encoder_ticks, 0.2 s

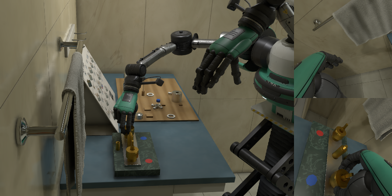R joints 91 56 -92 87 98 -46 -21, 594 -215 72, -1 -1 -100, 68 73 -1, 35, tips 14 22 124, 23 72 125, 6 72 125, -10 40 60, -21 40 55. L joints 99 40 -46 93 62 -108 37, 561 206 402, 0 0 -100, -100 0 0, 96, tips 15 12 123, 21 -106 124, 4 -106 125, -13 -107 122, -28 -104 102. Torso joints 213. Base. Camera 1053 779 669, -43 -81 -39, -89 45 5
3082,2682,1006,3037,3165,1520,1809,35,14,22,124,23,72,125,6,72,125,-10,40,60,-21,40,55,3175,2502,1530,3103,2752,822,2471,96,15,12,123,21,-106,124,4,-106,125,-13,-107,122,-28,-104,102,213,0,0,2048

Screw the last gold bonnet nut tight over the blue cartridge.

3116,2703,955,3136,2910,1543,2244,20,16,35,122,22,65,124,6,65,124,-10,41,58,-21,40,54,3175,2502,1530,3104,2752,821,2472,96,15,12,123,21,-106,124,4,-106,125,-13,-107,122,-28,-104,102,213,0,0,2048
